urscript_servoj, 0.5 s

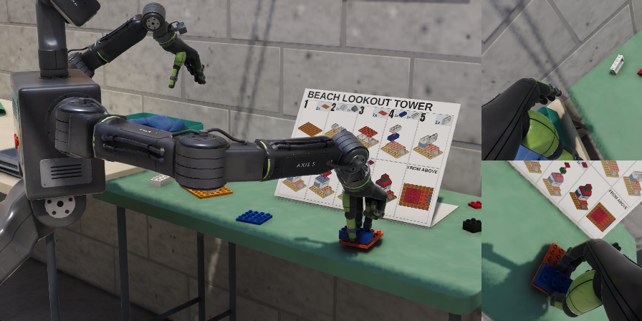R joints 84 62 -87 70 110 -56 -39, 572 -397 40, 1 0 -100, 78 62 1, 27, tips 16 26 124, 24 68 125, 6 68 124, -10 43 56, -22 42 51. L joints 97 75 -63 108 71 -99 49, 451 413 250, 0 0 -100, -92 -39 0, 96, tips 15 12 123, 21 -106 124, 4 -106 125, -13 -107 122, -28 -104 102. Torso joints 288. Base. Camera -159 -1637 564, 34 90 -25, 93 -36 -1
servoj([1.4657, 1.0894, -1.5114, 1.2165, 1.9248, -0.9752, -0.6775]) # right
rq_move(185) # right
set_thumb([0.016, 0.026, 0.124]) # right
set_index([0.024, 0.068, 0.125]) # right
set_middle([0.006, 0.068, 0.124]) # right
set_ring([-0.010, 0.043, 0.056]) # right
set_little([-0.022, 0.042, 0.051]) # right
servoj([1.6921, 1.3031, -1.0923, 1.8810, 1.2462, -1.7357, 0.8488]) # left
rq_move(0) # left
set_thumb([0.015, 0.012, 0.123]) # left
set_index([0.021, -0.106, 0.124]) # left
set_middle([0.004, -0.106, 0.125]) # left
set_ring([-0.013, -0.107, 0.122]) # left
set_little([-0.028, -0.104, 0.102]) # left
set_torso([0.288])
set_base([0.000, 0.000, 0.0000])

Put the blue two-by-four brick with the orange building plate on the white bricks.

servoj([1.5026, 1.1054, -1.5324, 1.2869, 1.9046, -0.9686, -0.6147]) # right
rq_move(223) # right
set_thumb([0.018, 0.043, 0.119]) # right
set_index([0.023, 0.059, 0.123]) # right
set_middle([0.006, 0.060, 0.122]) # right
servoj([1.6924, 1.3045, -1.0919, 1.8817, 1.2467, -1.7355, 0.8486]) # left
set_base([0.000, 0.000, 0.0001])
